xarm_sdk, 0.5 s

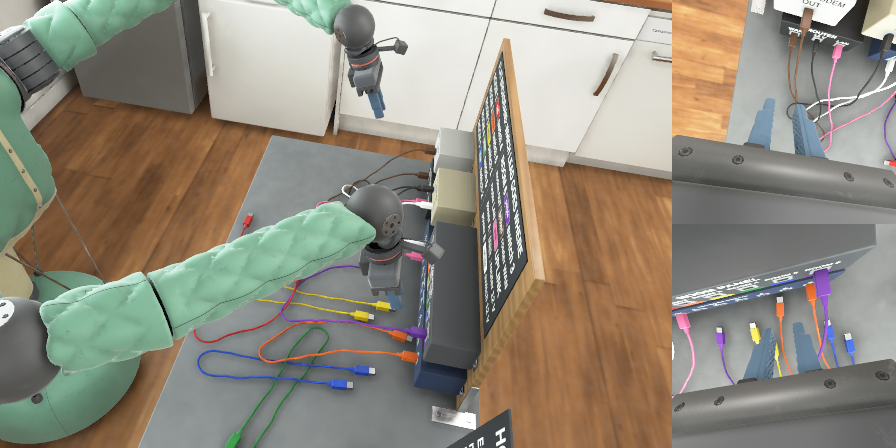R 1010 -70 155, 32 3 -95, 7 -100 -1, 22. L 887 415 214, 39 2 -92, 6 -100 0, 22. Camera 968 -636 902, -10 68 -72, 97 23 8
right.set_servo_cartesian([1010.2, -69.8, 155.1, -179.7, -18.9, 3.9])
right.set_gripper_position(170)
left.set_servo_cartesian([887.0, 415.1, 213.6, 179.7, -23.2, 3.4])
left.set_gripper_position(170)

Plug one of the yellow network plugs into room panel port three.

right.set_servo_cartesian([975.2, 2.8, 75.2, -179.6, -18.1, 3.6])
left.set_servo_cartesian([887.7, 414.4, 213.4, 179.7, -23.1, 3.5])
